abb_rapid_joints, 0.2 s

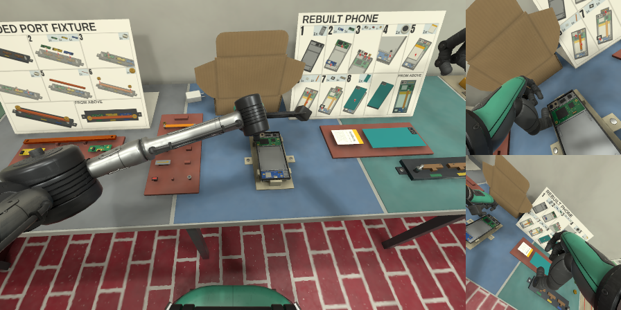R joints 134 95 -103 122 -91 76 -161, 434 -358 290, -1 0 -100, 98 17 -1, 24, tips 17 20 106, 16 73 108, 6 44 74, -10 40 66, -21 39 59. L joints 65 14 -75 90 16 -76 76, 563 -66 52, 14 -8 -99, -99 -1 -14, 11, tips 18 -28 106, 17 -65 108, 7 -43 74, -10 -40 66, -21 -39 59. Torso joints 231. Base. Head 0 45. Camera 140 -1 493, 60 0 -80, 0 -100 0
T_ROB_R: MoveAbsJ [134.0,95.3,-102.8,122.3,-91.4,76.3,-161.4], vmax, fine, tool0;
T_ROB_R: g_MoveTo 23.6;
T_ROB_R: Set_thumb [17.0,19.8,106.3];
T_ROB_R: Set_index [16.4,73.4,107.7];
T_ROB_R: Set_middle [6.2,43.5,74.2];
T_ROB_R: Set_ring [-9.8,40.1,65.9];
T_ROB_R: Set_little [-21.1,39.0,59.3];
T_ROB_L: MoveAbsJ [64.8,14.3,-75.2,90.3,16.0,-76.3,75.6], vmax, fine, tool0;
T_ROB_L: g_MoveTo 10.9;
T_ROB_L: Set_thumb [17.5,-28.5,106.3];
T_ROB_L: Set_index [17.4,-65.4,107.9];
T_ROB_L: Set_middle [6.6,-43.3,74.3];
T_ROB_L: Set_ring [-9.5,-40.5,66.4];
T_ROB_L: Set_little [-21.1,-39.5,59.5];
Set_torso [230.8];
Set_base [0.0,0.0,0.0];
Set_head [0.0,45.0];

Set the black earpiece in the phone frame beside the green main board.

T_ROB_R: MoveAbsJ [134.1,95.3,-102.8,122.4,-91.4,76.4,-161.3], vmax, fine, tool0;
T_ROB_R: Set_thumb [17.0,19.9,106.3];
T_ROB_R: Set_index [16.5,73.9,107.7];
T_ROB_R: Set_middle [6.2,43.5,74.3];
T_ROB_R: Set_ring [-9.9,40.0,65.6];
T_ROB_R: Set_little [-20.8,39.0,59.3];
T_ROB_L: MoveAbsJ [65.8,20.8,-73.1,98.1,21.8,-74.9,68.8], vmax, fine, tool0;
T_ROB_L: g_MoveTo 13.6;
T_ROB_L: Set_thumb [17.5,-26.5,106.3];
T_ROB_L: Set_index [17.4,-67.4,107.9];
T_ROB_L: Set_middle [6.6,-43.4,74.5];
T_ROB_L: Set_little [-20.9,-39.5,59.6];
Set_base [0.1,-0.1,0.0];
Set_head [0.0,44.9];
